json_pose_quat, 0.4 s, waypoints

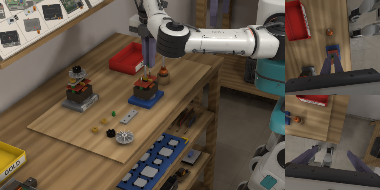R 355 -154 204, 0 0 -100, 0 -100 0, 128. L 485 203 144, 0 0 -100, -100 4 0, 12. Base. Camera -199 1517 955, 40 -74 -54, -89 -46 -3
{"right": {"position": [0.355, -0.154, 0.204], "rotation": [0.000, -1.000, 0.001, 0.000], "gripper": 0.128}, "left": {"position": [0.485, 0.203, 0.144], "rotation": [0.001, -0.692, 0.722, -0.002], "gripper": 0.012}, "base": [0.000, 0.000, 0.000]}

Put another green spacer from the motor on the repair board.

{"right": {"position": [0.355, -0.153, 0.205]}, "left": {"position": [0.490, 0.216, 0.188], "rotation": [0.001, -0.692, 0.722, -0.003], "gripper": 0.008}}
